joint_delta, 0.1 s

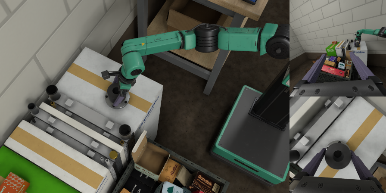R joints 16 68 13 48 -130 76 12, 401 -669 746, 20 -28 -94, -82 -57 0, 80. L joints 3 47 10 121 -65 59 -55, 414 99 1013, 40 -91 -11, -92 -39 -11, 80. Torso joints 609. Camera 819 -305 1878, -37 -20 -91, -49 87 1

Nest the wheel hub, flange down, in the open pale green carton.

R511500491498493504501460 L500500500499500500500500
